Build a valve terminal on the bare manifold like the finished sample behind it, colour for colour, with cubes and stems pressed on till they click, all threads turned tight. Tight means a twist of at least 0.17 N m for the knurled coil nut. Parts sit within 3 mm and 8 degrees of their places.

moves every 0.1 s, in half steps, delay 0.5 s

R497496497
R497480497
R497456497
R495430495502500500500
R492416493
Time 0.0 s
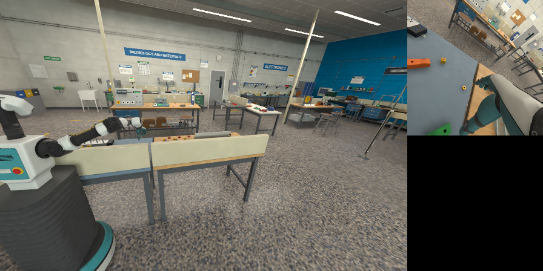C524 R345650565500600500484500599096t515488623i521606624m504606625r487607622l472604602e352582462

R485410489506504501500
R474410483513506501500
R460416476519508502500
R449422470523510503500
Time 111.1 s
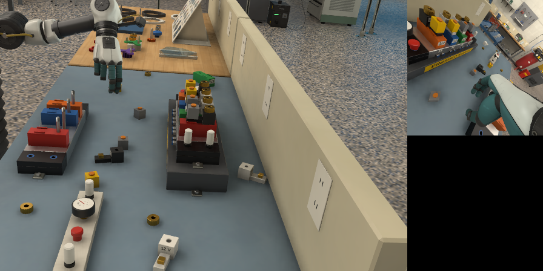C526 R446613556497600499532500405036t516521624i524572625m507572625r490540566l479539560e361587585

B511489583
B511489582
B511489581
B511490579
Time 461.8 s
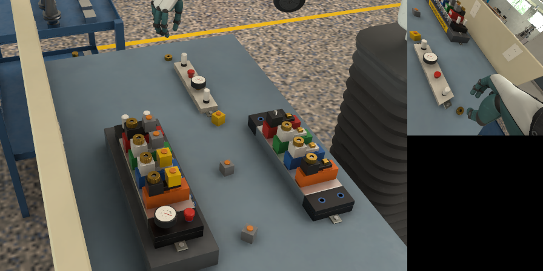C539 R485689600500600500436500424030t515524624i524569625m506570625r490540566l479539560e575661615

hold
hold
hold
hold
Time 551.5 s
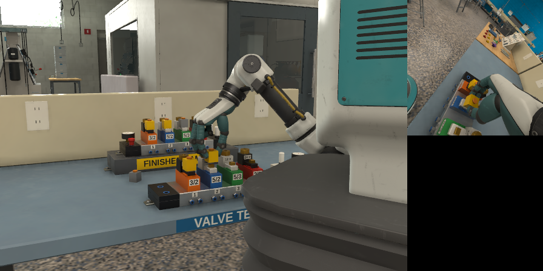C510 R505550480500600500406500466020t515528624i525563625m507564625r490543556l478542551e580549457

hold
R500504498t505539482i496479492m499482492r500500501
R500510498t508553467i494470486m498474486
R500516498t509553465i494470485m498474485
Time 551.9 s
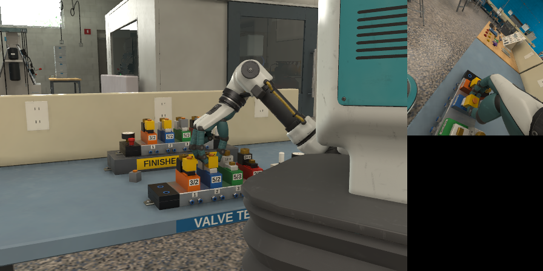C510 R505554480500600500406500466020t515528624i525563625m507564625r490543556l478542551e581551455

R500522498t509554464i494468484m497473484r500500499
R500528498498500498500i494469485
R500532498
hold
hold
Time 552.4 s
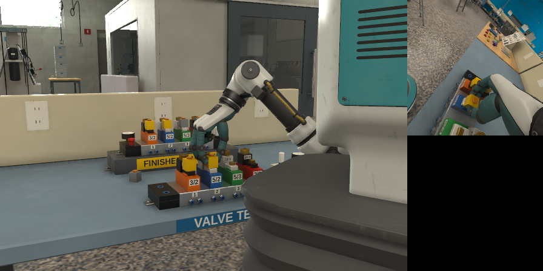C510 R505554480500600501406500466019t515529624i525562625m507563625r490543557l478542551e581551455

R500520500
R500508500
R500498498
R500490498
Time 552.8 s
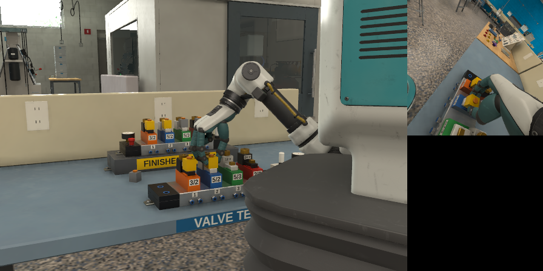C510 R505555479499600501406499466019t515529624i524562625m507563624r490543556l478541551e581551455

R500488498
hold
hold
Rt504532488i497483494m498485494
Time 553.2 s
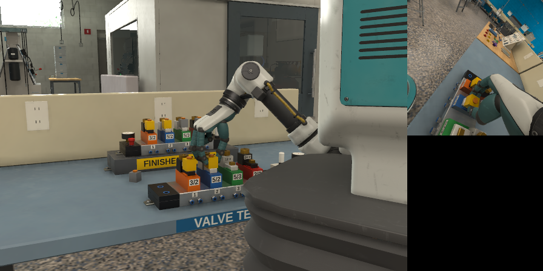C510 R505554479499600500406499466019t515529623i524562625m507563624r490543556l478541551e581551455

Rt501500500i500499500m500499500
Rt500498500i500502500m500502500
Rt500497499i500504499m501504499
Rt500494499i500507499m500507499r500499502l500499501
Rt500495500m499507500r500500504l501497503
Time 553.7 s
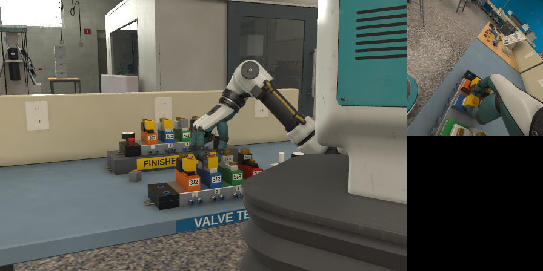C510 R505554479500600499406500466019t515529624i524562625m507563624r490543556l478541551e581551455

Rt500498501m499502501r500499504l500498505
Rt500501501i500501500r500497504l500499503
R500484498r500498504l500500502
R498458498t500502500r500499505l501500502
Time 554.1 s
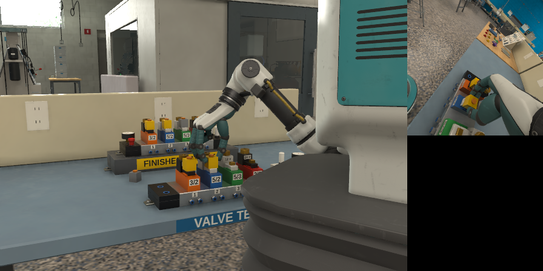C510 R505553480500600500406500466026t515525624i524566625m508567624r490543556l478541551e581550456

R483444508500508500500r500501503
R454444525500518500500r500500502l500500502
R430462542500528500500l500500502
R413482552500534500500
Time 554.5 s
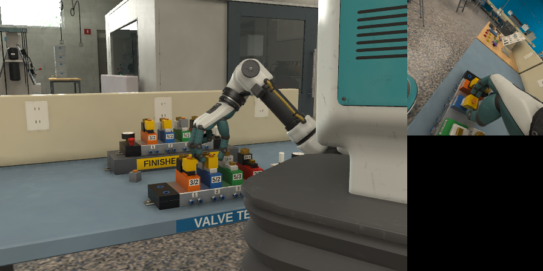C510 R505553480500600500406500466034t515522624i524571625m507571625r490540561l478539555e581550456

R409502556502536500500
R409514556502538500500l500500501
R413524556502538500500
R413532556502536500500
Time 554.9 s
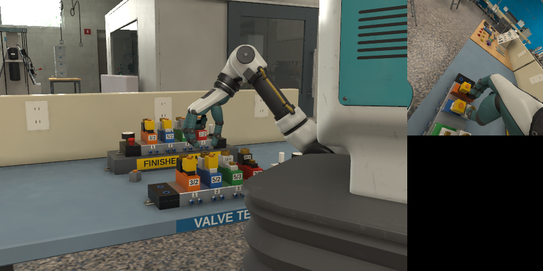C510 R499543483500600500403500474032t515523624i524571625m507570625r490540565l479539558e572547458

R413540556504536500500
R415546553504536500500
R421550549504534502500
R425552546502532502500
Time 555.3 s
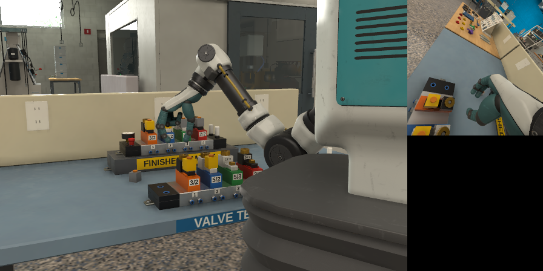C510 R480544495500600499400500499032t515523624i524571625m507570625r490540566l478539559e550543453

R436548539502526502500
R453536529504520502500
R472522517504514502500
R489510507
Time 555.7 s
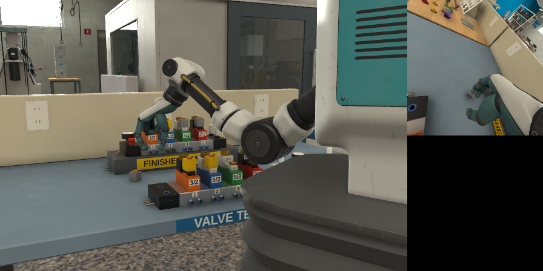C510 R462553507501600499403501524032t515523624i524571625m507570625r490540566l478539560e536536450

hold
R502498498
hold
hold
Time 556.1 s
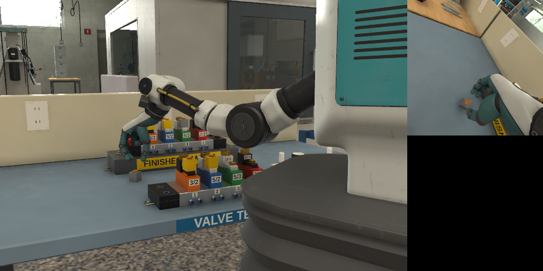C510 R451561514501600499408501539032t515523624i524571625m507570625r490540566l478539560e528528450

hold
hold
hold
R502520498500498500500t500494500i500506500m500506500
R502544500500496500500
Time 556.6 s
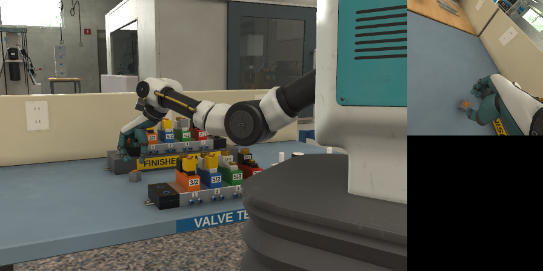C510 R449563515500600500409500542032t515523624i524571625m507570625r490540566l478539560e527527450

R504554498
R502544498500498500500
R502526496
hold
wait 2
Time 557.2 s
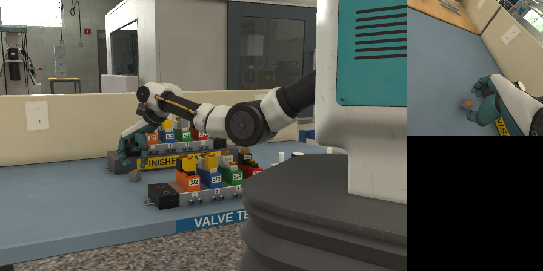C510 R450568515500600500409500541041t515519624i524575625m507575625r490540566l478539560e527527450

hold
hold
hold
hold
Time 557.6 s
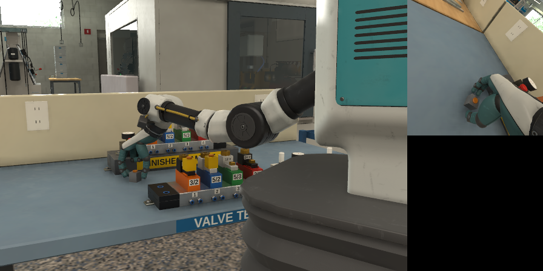C510 R450574515500600500408500540044t515518624i524577625m507576625r490540566l478539560e528528450

Rt500506500i499495500m500495500
hold
Rt500505500i500496500m500495500
Rt500504500i500496500m500495500
Rt500504500i500496500m500495500
Ri500496500m500495500
Rt500504500i500496500m500495500
Rt500504500i500496500m500495500
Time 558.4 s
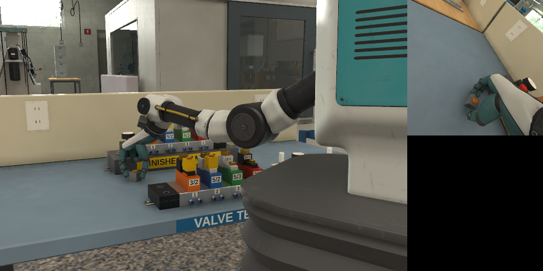C510 R450574515500600500408500540035t515522624i523572625m507572625r490540566l478539560e528528450

Rt500499500i500496500m499500500
Rt500501499i500501500m500499499
Rt501511497i500497499m500494498r500500499l501500499
Rt502521494i499493498m500490496r500500497l501500497
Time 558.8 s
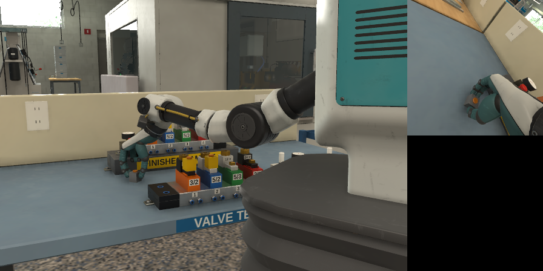C510 R450574515500600500408500540025t515526624i524568625m507566625r490540566l478539560e528528450

Rt502527491i498488496m499487494
Rr500500497l501500497
Rt502524492r500500497l501501497
Rm499487495r500500497
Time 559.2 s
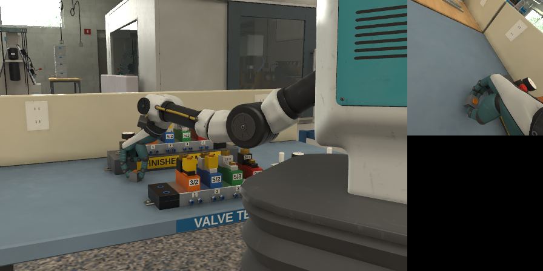C510 R450574515500600500408500540024t515526624i524566625m506565625r490540566l478539560e528528450

Rr500500497l500500498
Ri499489497r500500497l500500498
hold
R502492496
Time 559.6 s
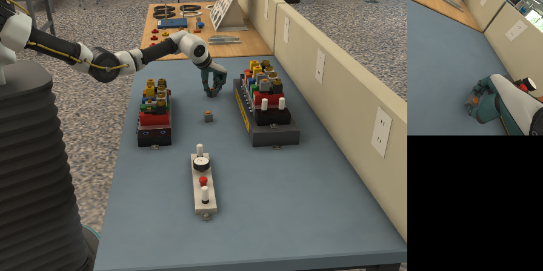C528 R503652620500600500567500574020t515529624i523565625m506564625r490540562l479539556e417605568

R495470498500498500500r499501499l500501499
R490446493500496500500
R476430476500490500500
R458428458500482500500r500501499l500501499
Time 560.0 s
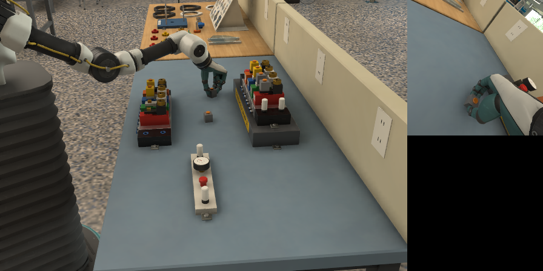C528 R503652620500600500567500574020t515529624i523565625m506564625r491540558l479540553e417605568

R446430441500476500500
R438434434500472500500
R435442431499470503500r500502499
R432446430499470503500
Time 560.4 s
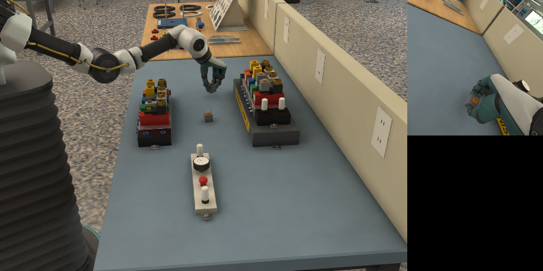C528 R502645619500600500566500575020t515529624i523565625m506564625r490541557l479541552e416606567

R431454428499470503500
R428460426501468502500
R426466422501466502500
R428470421499466503500
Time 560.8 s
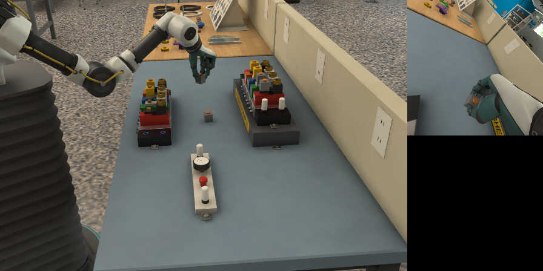C528 R491631607501600500552499585020t515529624i523565625m506564625r490541556l478541551e414614559

R427476419499466503500
R426482422501466502500
R428490426501468502500
R432492430499470503500
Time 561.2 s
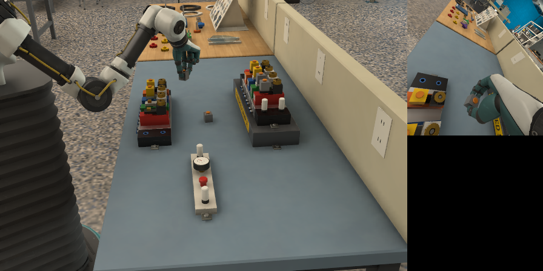C528 R478623592501600501532499595020t515529624i523565625m506564625r490543556l478541551e414620544

R443496445499476503500t501524492
R457496460501482502500
R475498481501490502500
hold
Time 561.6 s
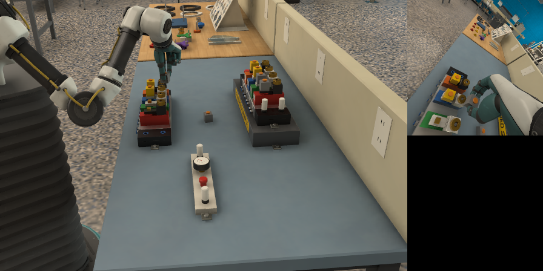C528 R463619576501600500509500600020t515529624i523565625m506564625r490543556l478541551e415620516

hold
R501496502
hold
hold
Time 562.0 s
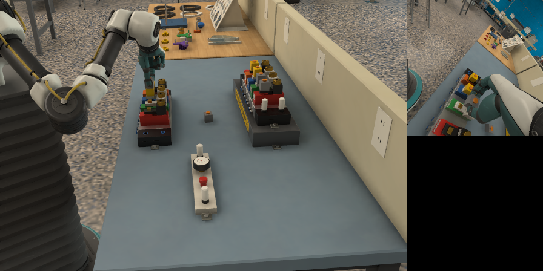C528 R453619565501600500493500600020t515529624i523565625m506564625r490543556l478541551e414607486

hold
hold
hold
hold
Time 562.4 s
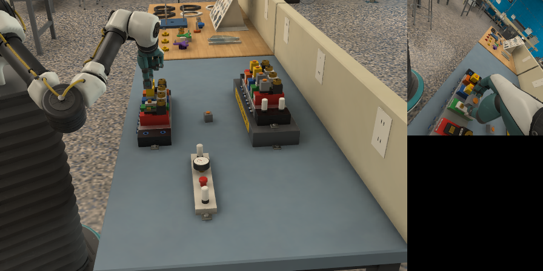C528 R453619565500600500493500600020t515529624i523565625m506564625r490543556l478541551e414604483

hold
R497518504500496500500
R497536504500494500500
R498544505501492502500
R499536503498494501500
R499526503
R499516503
R498514501
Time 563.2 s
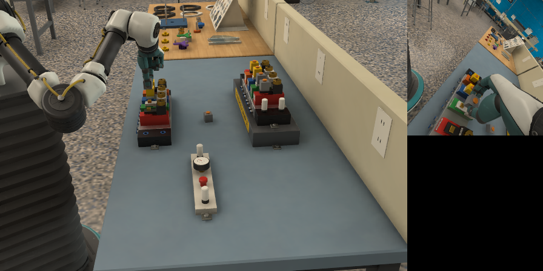C528 R453619564500600500493500600020t515529624i523565625m506564625r490543556l478541551e413605484

R498516501
R498510501
R499504503
hold
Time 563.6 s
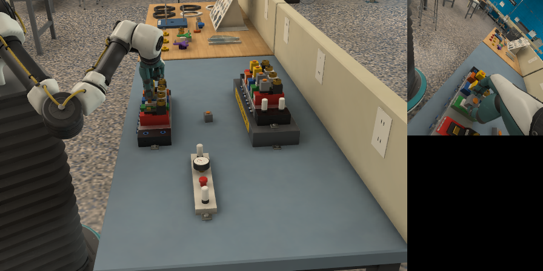C528 R453628565499600499488500599020t515529624i523565625m506564625r490543556l478541551e410611487

hold
R498504501t502530488i498486495m500485493
R499510503t506546475i497477490m499476487r500500501
R498516501t508553466i497473487m498472484
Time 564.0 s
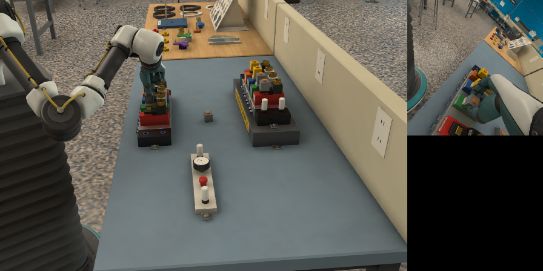C528 R453631565499600499488500599020t515529624i523565625m506564625r490543556l478541551e409613488

R498520501r499500500
R498526501t509553465i498473488
R501530502
R501530502499500503500
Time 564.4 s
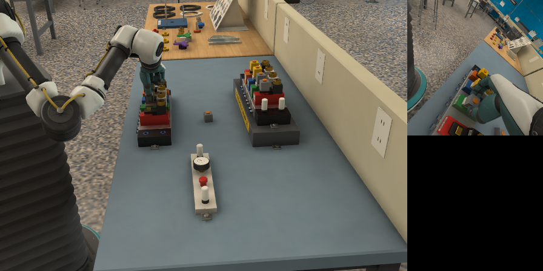C528 R453632565499600500488500599020t515529624i523564625m507563625r490543556l478541551e409613488

hold
R498520501
R498508501
R498498501
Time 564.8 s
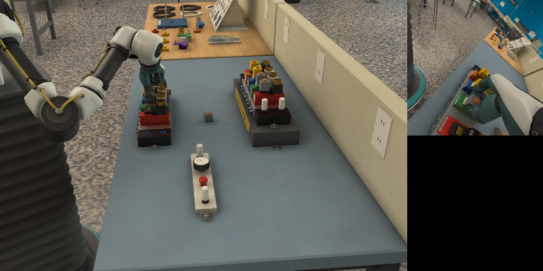C528 R453632565500600500488500599019t515530624i522564624m507563624r490543556l478541551e408613488

R498490501
R496488502
hold
hold
Rt503531487i498485495m498485493
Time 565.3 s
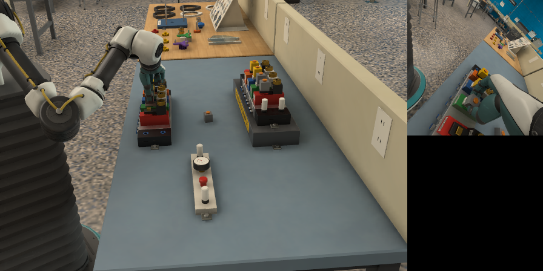C528 R453632565500600500488500599019t515529624i523564624m507563624r489543556l478541551e409613488

Rt500499500i500499500m500499500
Rt500498500i500502500m500502500
Rt500497500i500504500m501504500
R498494501t500494500i500507500m500506500r500499502l500499501
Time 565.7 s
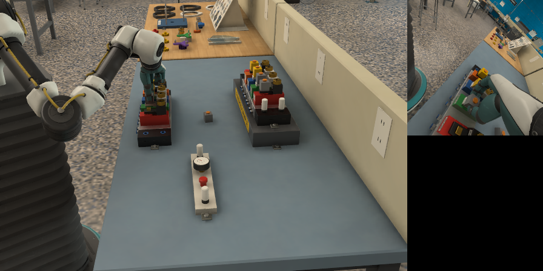C528 R453632565499600499488500599019t516529624i523564625m507563625r489543556l478541551e409613488

Rr500498504l501497503
Rt500498500i501501500r500499503l501498505
Rt500501500r500499506
R498486501
R498462501r500499505l500500502
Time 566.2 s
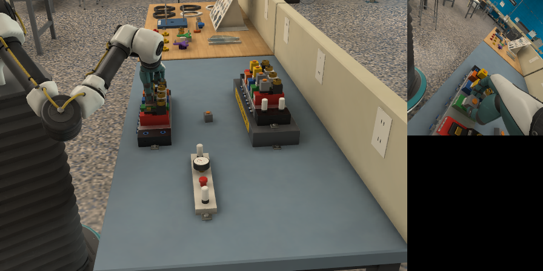C528 R453631565499600500488500599025t515526624i523567625m507566625r489543556l478541551e409612488

R515446504m499500500r500500502
R543444506500498500500r500500502l500500502
R570458509
R589482511500496500500l501500502
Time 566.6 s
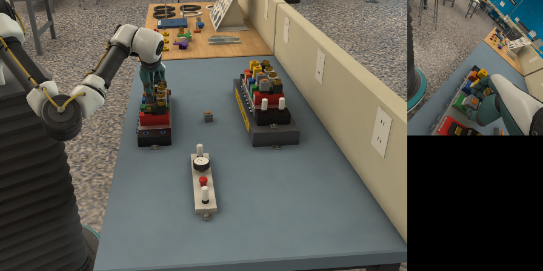C528 R453631565499600500488500599033t515522624i524570625m507570625r490541561l479539556e409612488

R594508511
R594526511501496497500
R591542510
R586552509499498498500
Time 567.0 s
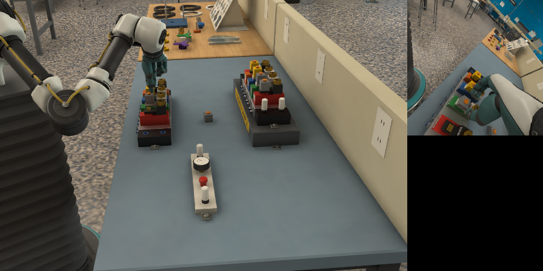C528 R457622565499600500487500599032t515523624i524570625m506571625r490540565l478539558e414610491

R577556508499498498500
R571558506498496496500
R562554504
R544540504
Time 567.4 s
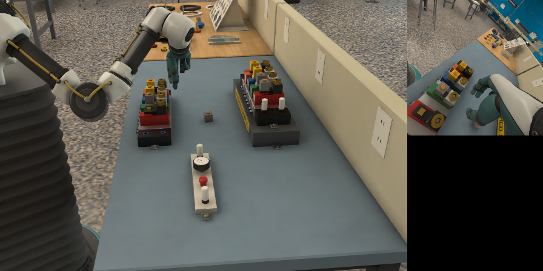C528 R476622567499600500485500599032t515523624i524570625m506571625r490540566l479539560e422611510

R526524503
R509510500501500497500
R500500500
hold
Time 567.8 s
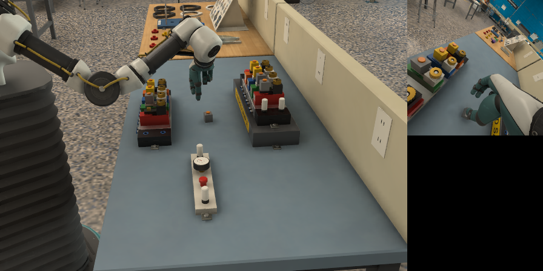C528 R493634569499600500483499598032t515523624i524570625m506571625r490540566l479539560e428607526

hold
hold
hold
hold
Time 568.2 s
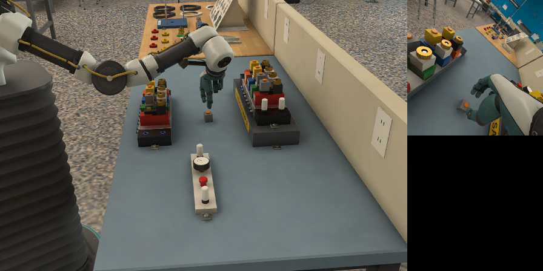C528 R500640570500600500482500598032t515523624i524570625m506571625r490540566l479539560e431602532

R496520497499498498500t500494500i500506500m500506500
R496544495497494499500
R496554495
R497542499
R497524499
hold
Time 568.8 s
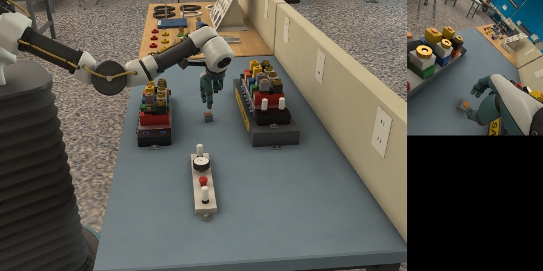C528 R500640570500600501482499598032t515523624i524570625m506571625r490540566l479539560e431603532

hold
hold
hold
Rt500505500i500496500m500495500
